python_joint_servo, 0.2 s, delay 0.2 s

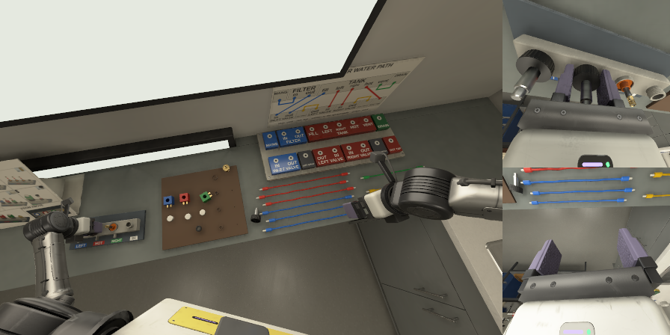R joints -46 138 18 135 84 -38 45, 370 -268 331, 7 5 -100, 52 -85 -1, 94. L joints -30 23 47 94 37 -87 -14, 127 629 60, 1 0 -100, 44 -90 0, 40. Torso joints 613. Base. Head 12 69. Camera 215 12 836, 36 8 -93, 21 -98 0
right.servo_j([-0.805, 2.417, 0.319, 2.357, 1.469, -0.655, 0.792])
right.gripper.move(0.094)
left.servo_j([-0.525, 0.408, 0.821, 1.634, 0.646, -1.523, -0.243])
left.gripper.move(0.040)
torso.move(0.613)
base.move(0.000, 0.000, 0.000)
head.move(0.211, 1.199)

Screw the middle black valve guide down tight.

right.servo_j([-0.805, 2.417, 0.318, 2.358, 1.467, -0.655, 0.794])
left.servo_j([-0.693, 0.564, 0.671, 1.633, 0.830, -1.361, -0.973])
left.gripper.move(0.032)
